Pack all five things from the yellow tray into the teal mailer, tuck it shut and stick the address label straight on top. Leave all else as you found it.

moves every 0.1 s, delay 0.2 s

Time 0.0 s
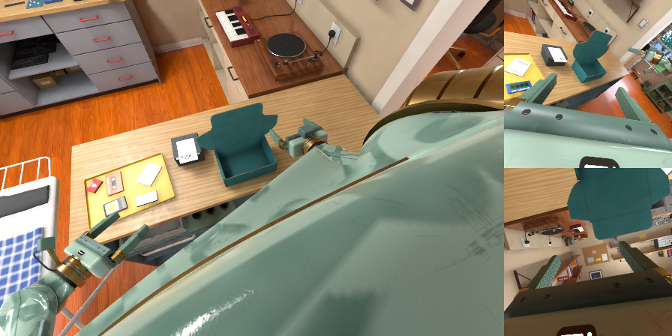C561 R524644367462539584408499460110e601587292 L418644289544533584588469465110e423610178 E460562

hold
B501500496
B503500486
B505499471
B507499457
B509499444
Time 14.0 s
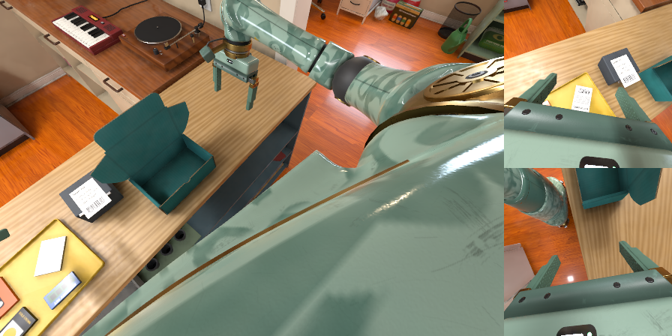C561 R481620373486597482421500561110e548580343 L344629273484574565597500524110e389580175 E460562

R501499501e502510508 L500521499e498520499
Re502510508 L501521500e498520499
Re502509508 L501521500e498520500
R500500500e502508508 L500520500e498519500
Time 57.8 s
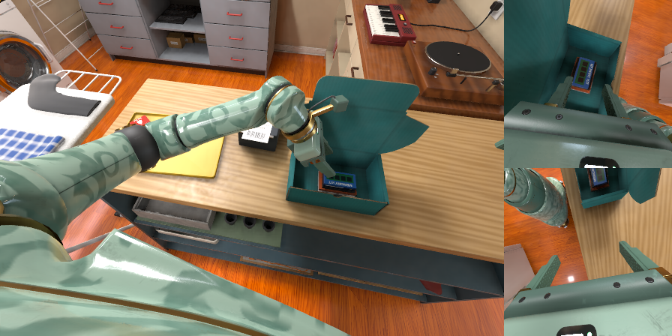C555 R607581304478597504518500598110e626557236 L541611331564577493491499400056e436587320 E522556

L443500512498491504500
L443500514498492504500
L444502517498492504500e457489486
L446504520499491504500
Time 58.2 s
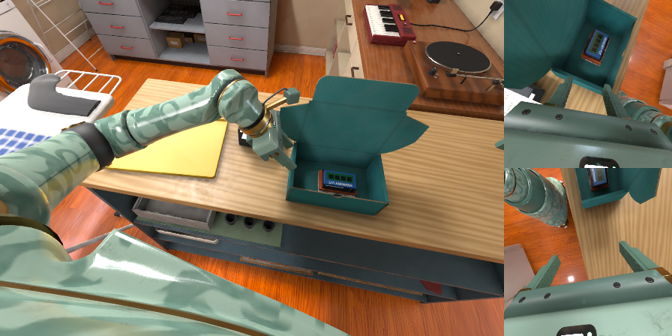C555 R607581304478597504518500598110e626557236 L517611336560580500504498400056e416583317 E522556

L447506523499491505500
L448507525499491505500
L449507526499491504500
L449508526499492504500
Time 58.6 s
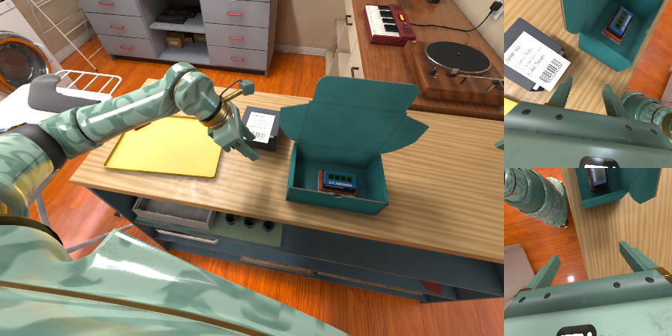C555 R607581304478597504518500598110e626557236 L495612343555583506516496401056e399578311 E522556

L449507526499492504500
L449507526499491504500
L449507525499491504500
L449507526499491504500
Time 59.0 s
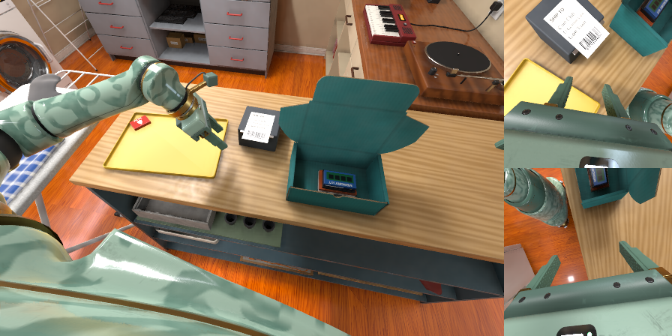C555 R607581304478597504518500598110e626557236 L473616354550586511528496404056e387571306 E522556

L449506526499491504500
L450506525500491504500
L449507525500491504500
L449507525499492505500
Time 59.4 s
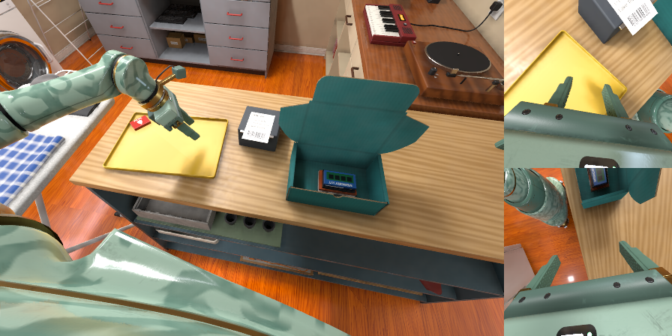C555 R607581304478597504518500598110e626557236 L449619366542589516542496410056e380563301 E522556

L449507526499492505500
L450507526499491504500
L452509524499491504500
L456511521500492504500
